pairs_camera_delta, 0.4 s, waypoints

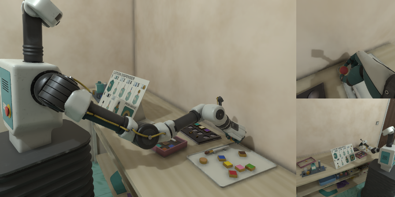R 406 187 1029, 15 64 75, 95 12 -29, 15, tips 15 26 124, 15 68 125, 7 44 64, -9 41 58, -21 41 52. Base. Camera 534, 1 -95 -30

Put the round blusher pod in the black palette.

position x=-51 y=-28 z=+63 rotation rx=+0.2 ry=-1.8 rz=+6.7 grip=-14 thumb thumb_x=+1 thumb_y=+13 thumb_z=-3 index index_x=+2 index_y=-14 index_z=-4 middle middle_x=+0 middle_y=+2 middle_z=-1 ring ring_x=-1 ring_y=+1 ring_z=-1 little little_x=+0 little_y=+1 little_z=-1 | base forward=+0 left=+0 turn_left=+0.0
